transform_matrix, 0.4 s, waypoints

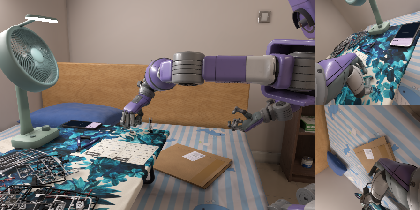R 483 52 246, 63 73 25, 29 7 -95, 23, tips 17 21 107, 17 73 108, 6 43 74, -10 40 66. L 578 492 239, 3 1 -100, 27 -96 0, 7, tips 17 -31 106, 18 -63 108, 6 -43 74, -10 -40 66. Camera -267 903 563, 82 -51 -24, -53 -85 1
right matrix: 0.715 0.294 0.634 0.483 -0.678 0.074 0.731 0.052 0.168 -0.953 0.252 0.246; gripper: 0.023; thumb: 0.017 0.021 0.107; index: 0.017 0.073 0.108; middle: 0.006 0.043 0.074; ring: -0.010 0.040 0.066
left matrix: 0.962 0.270 0.031 0.578 0.270 -0.963 0.007 0.492 0.031 0.002 -1.000 0.239; gripper: 0.007; thumb: 0.017 -0.031 0.106; index: 0.018 -0.063 0.108; middle: 0.006 -0.043 0.074; ring: -0.010 -0.040 0.066

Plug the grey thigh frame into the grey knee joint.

right matrix: 0.715 0.293 0.634 0.483 -0.678 0.073 0.731 0.052 0.168 -0.953 0.251 0.246; ring: -0.010 0.040 0.065
left matrix: 0.962 0.270 0.030 0.579 0.270 -0.963 0.007 0.493 0.031 0.001 -1.000 0.215; thumb: 0.017 -0.030 0.106; ring: -0.010 -0.041 0.067
